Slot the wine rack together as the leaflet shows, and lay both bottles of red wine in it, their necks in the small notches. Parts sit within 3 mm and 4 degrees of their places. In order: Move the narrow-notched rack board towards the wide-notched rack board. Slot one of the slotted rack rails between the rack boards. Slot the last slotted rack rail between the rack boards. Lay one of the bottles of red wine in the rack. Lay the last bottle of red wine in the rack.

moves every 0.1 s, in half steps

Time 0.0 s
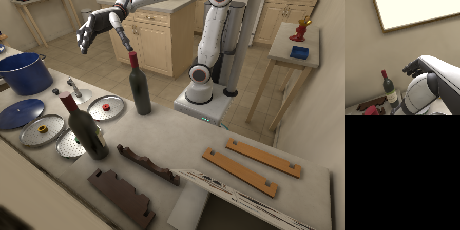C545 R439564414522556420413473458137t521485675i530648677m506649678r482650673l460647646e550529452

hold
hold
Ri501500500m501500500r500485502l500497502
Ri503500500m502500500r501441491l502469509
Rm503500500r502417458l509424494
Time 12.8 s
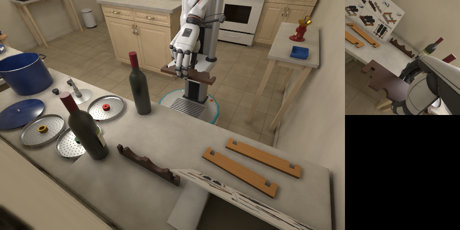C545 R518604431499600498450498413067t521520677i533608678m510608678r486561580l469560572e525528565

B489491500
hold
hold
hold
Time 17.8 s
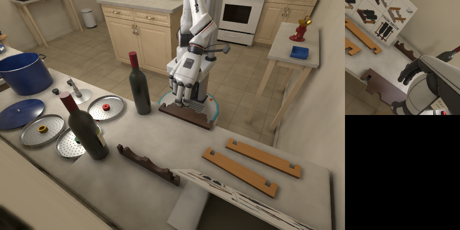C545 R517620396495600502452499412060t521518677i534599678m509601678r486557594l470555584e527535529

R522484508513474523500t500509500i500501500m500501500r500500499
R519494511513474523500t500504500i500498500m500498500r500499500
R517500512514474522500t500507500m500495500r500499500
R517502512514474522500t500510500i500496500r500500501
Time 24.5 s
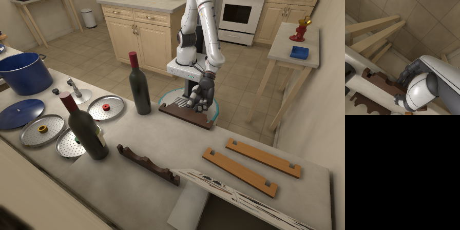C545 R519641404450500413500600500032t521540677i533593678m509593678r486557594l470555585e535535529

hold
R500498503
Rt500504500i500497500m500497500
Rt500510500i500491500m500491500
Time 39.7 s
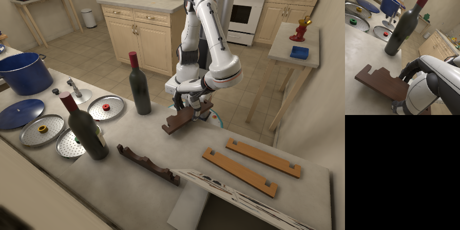C545 R516629387499600501440498580067t521520676i534608678m509609678r486561580l469559572e528537463

R501498514499536498500
R500496513499536498500
R501496514502536499500
R500498513502536499500
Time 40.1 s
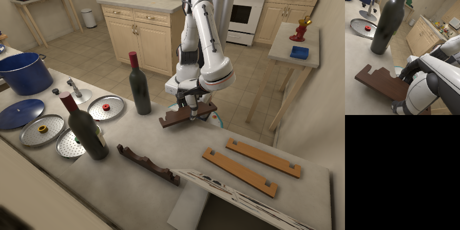C545 R516629390499600501460499592067t521520676i534608678m509609678r486561580l469559572e527538460

R500498513499538498500
R500496516499538498500
R500496516499536498500
R498498514502536499500
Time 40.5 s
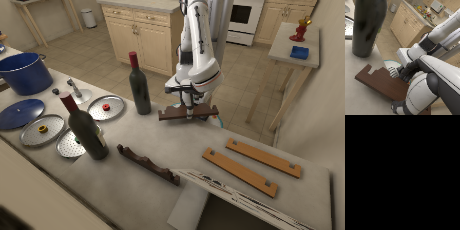C545 R517629392499600501492499600067t521520676i534608678m509609678r486561580l469559572e524538460

R498498514502536499500m499491498
R497500512499536498500
R498500514499536498500
R498502514499536498500
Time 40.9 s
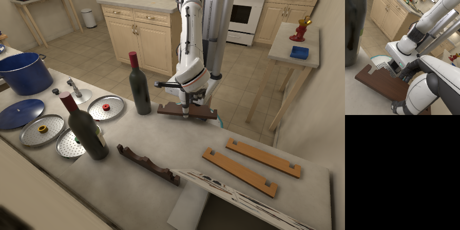C545 R516629395500600502520498598067t521520676i534608678m509608678r486561580l469559572e521538460

R497504512499536498500
R496504511500536500500
R496504508500528500500
R499500506499512498500
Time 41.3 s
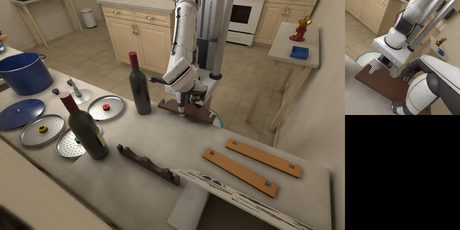C545 R516631397500600502542498591067t521520676i534608678m509608678r486561580l469559572e519537462

hold
hold
hold
R497504502500506500500
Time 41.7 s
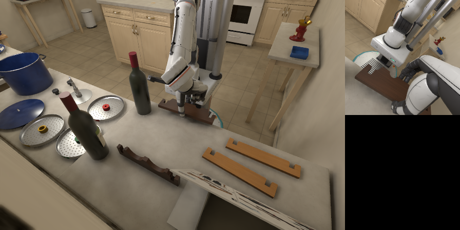C545 R516631397501600501545499589067t521520676i534608678m509608678r486561580l469559572e519537462

R498508504500512500500
R498504504499510498500
R500498503
hold
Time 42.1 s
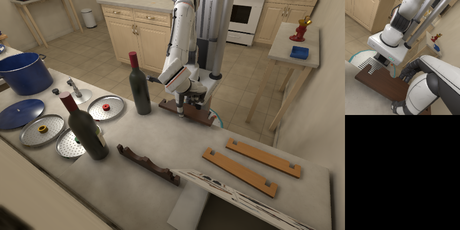C545 R516632397501600501550498586067t521520676i534608678m509608678r486561580l469559572e518537463

hold
R497510502
R496524501502500499500
R496528501
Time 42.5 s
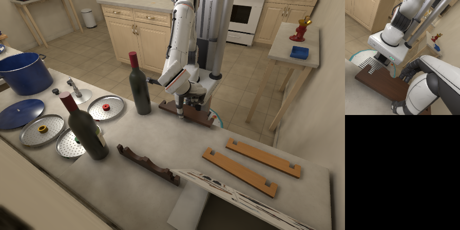C545 R516635397502600502550498586067t521520676i534608678m509608678r486561580l469559572e518537461

R497524500t501512499i499495500m500494498
R500512503t500504500i500498500m500498500
R500502503t500499500i500501500m500501500
Rt500499500m500501500
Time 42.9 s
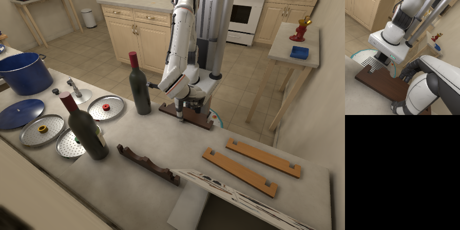C545 R515638397502600502550498586070t521519677i534610678m509610678r486561580l469559572e517538460

Rt500498500i500502500m500502500
Rt500498500i500502500m500502500
Rt500494500i500507500m500507500r500499502l500499502
Rt500493500i500507500m500507500r500500505
Rt500493500r500499506l500499506
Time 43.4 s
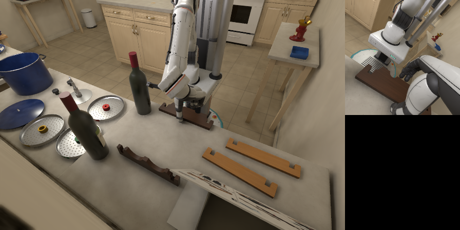C545 R515638397502600502550498586083t521513677i534617678m509617678r486561583l469558574e517538460

Rr500499504l501499504
Rr500496506l501498507
Rt500499500r500498507l501498506
Rr500498505l501499505
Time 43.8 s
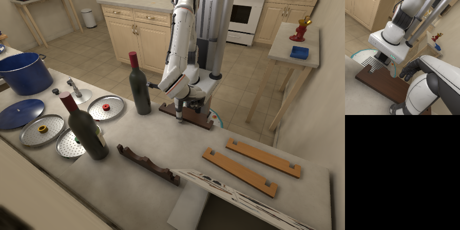C545 R515638397501600502550498586085t521511676i534618678m509618678r486557591l469555583e517538460

Rt500501500r500500503
Rl501500501
R500496503
R500476503t500501500
R500452503498500501500t500502500
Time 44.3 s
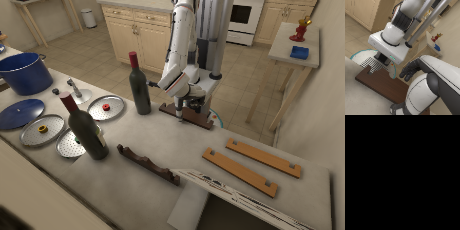C545 R515635397501600502550498586085t521512676i534618678m509618678r486557593l470555584e517538461

R499448506488498504500t500503500
R499456511476496509500
R492466516469494512500
R482472522469494512500
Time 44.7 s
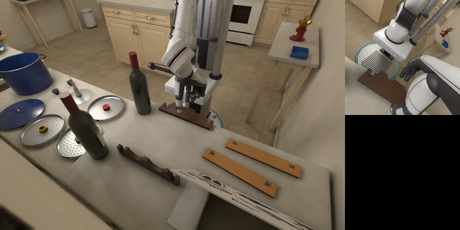C545 R514627397496599486548514587082t521514676i534618678m509618678r486557593l470555584e520532474

R469476529469494512500
R457476536469494512500
R439478545469494512500
R426480551470494511500
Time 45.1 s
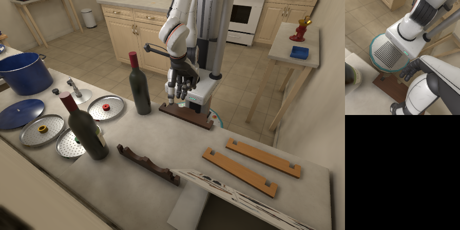C545 R503622405487591459540542581082t521515676i534618678m509618678r486557593l470555584e523528498

R424488552478496507500
R426496548487498506500
R443502534495500504500
R462504522
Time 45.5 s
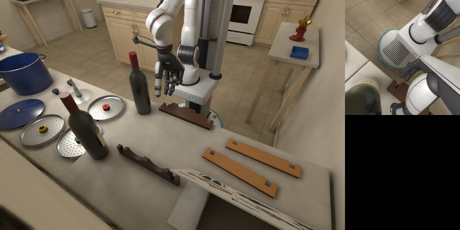C545 R489621413486585450538551577082t521515676i534618678m509618678r486557593l470555584e528529512

R482504509
R494500502
hold
R500500500501500502500
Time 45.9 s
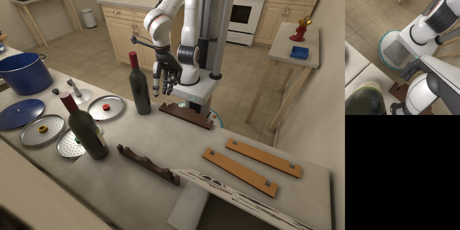C545 R487621414485586451538551578082t521515676i534618678m509618678r486557593l470555584e528529511

hold
B495505500
B488513500
B479522500
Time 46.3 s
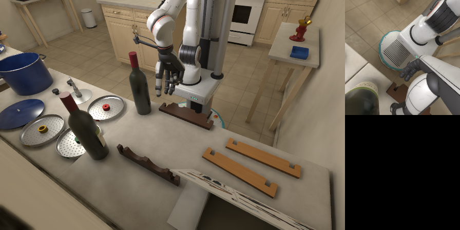C545 R492621415486586451537550578082t521515676i534618678m509618678r486557593l470555584e531529512

B471531500
B465538500
B461542500
B458545500
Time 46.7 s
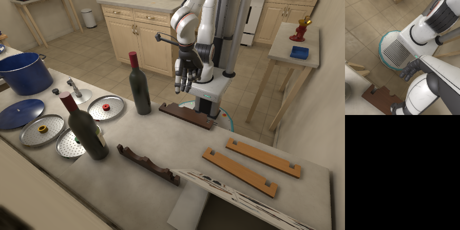C545 R515621419485586451537551578082t521515676i534618678m509618678r486557593l470555584e552529516

R500498503 B457546500
B457546500
B459543500
B464537500
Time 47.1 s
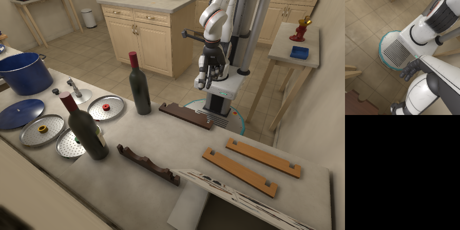C545 R541621425485586451537551578082t521515676i534618678m509618678r486557593l470555584e578529522

B470531500
B478524500
B487515500
B494506500
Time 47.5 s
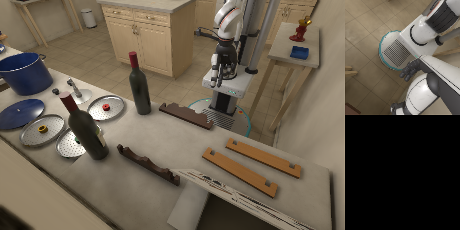C545 R553621428485586451537551578082t521515676i534618678m509618678r486557593l470555584e593529525

hold
B500500500
B499502500
B497503500
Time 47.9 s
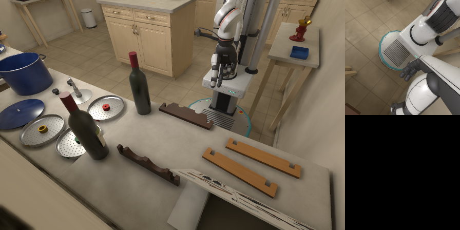C545 R553621428485586451537551578082t521515676i534618678m509618678r486557593l470555584e594529525

B497504500
B496504500
R500500500 B496504500
B496505500
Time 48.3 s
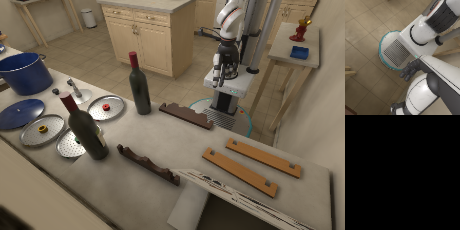C545 R556621428485586451537551578082t521515676i534618678m509618678r486557593l470555584e596529526

B495505500
B494506500
B494506500
B494507500
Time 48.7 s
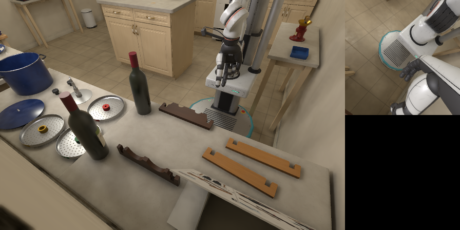C545 R559621429485586451537551578082t521515676i534618678m509618678r486557593l470555584e599529526

B494507500
B493507500
B493507500
B493508500
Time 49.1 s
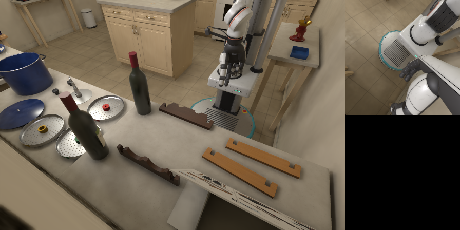C545 R563621430485586451537551578082t521515676i534618678m509618678r486557593l470555584e603529527

B493508500
B492508500
B492508500
B493508500
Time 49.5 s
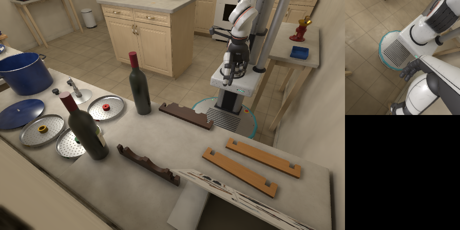C545 R568621431485586451537551578082t521515676i534618678m509618678r486557593l470555584e608529528

B493508500
B493507500
B493507500
B494507500
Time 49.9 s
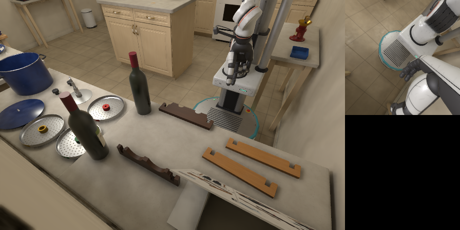C545 R572621432485586451537551578082t521515676i534618678m509618678r486557593l470555584e612529529

B494507500
B494506500
B495506500
B495505500
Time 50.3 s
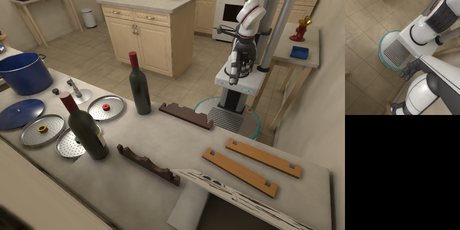C545 R576621432485586451537551578082t521515676i534618678m509618678r486557593l470555584e616529530

B496504500
B496504500
B497504500
B497503500
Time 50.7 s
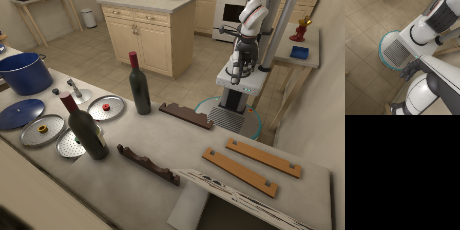C545 R578621433485586451537551578082t521515676i534618678m509618678r486557593l470555584e618529530

B498502500
hold
B499501500
hold
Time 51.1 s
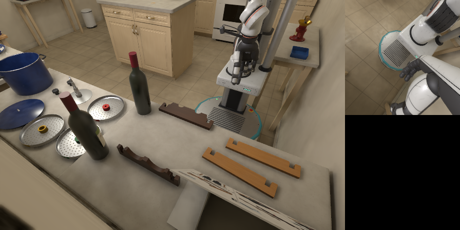C545 R579621433485586451537551578082t521515676i534618678m509618678r486557593l470555584e619529531

hold
hold
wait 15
R492496496492498503500t500502500i500498500m500498500
R479496489484498505500t500508500i500492500m500492500
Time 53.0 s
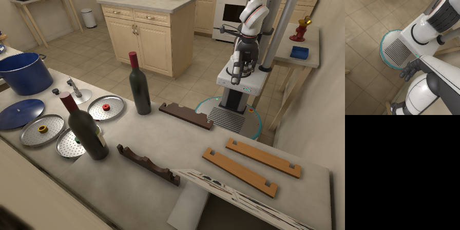C545 R578621432484584448536554576080t522516677i534616678m509617678r486557593l470555584e620529532

R460510478476496509500t500512500i500488500m500488500
R442528469470494511500t500511500i500488500m500488500
R430538466467494513500t500510500i500488500m500488500
R424542468466494514500t500509500i500488500m500488500
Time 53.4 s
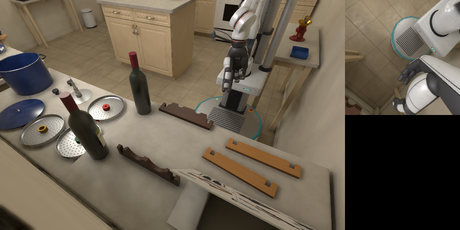C545 R567625425481571433529570566053t522528677i534602678m509602678r486557593l470555584e622529533

R421544471464494513500t500509500i500495500m500495500
R422544475466494512500t500509500i500495500m500495500
R421542481467494513500t500501499m500497499
R422538485467494513500t499500500i500498500m500498500
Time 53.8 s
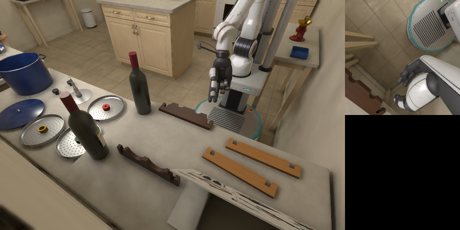C545 R548635417480547414519588544035t522537676i534593678m509593677r486557593l470555584e621528527

R428530493470496513500t499500500i500499500
R436524497473496511500t500507499i499497499m500497499r500500499l500500499
R443522499475496510500t500503500i500499500m500499500r500500501l500500501
R447520501476496511500t501503500i500498500m500498500r499500500l501500500
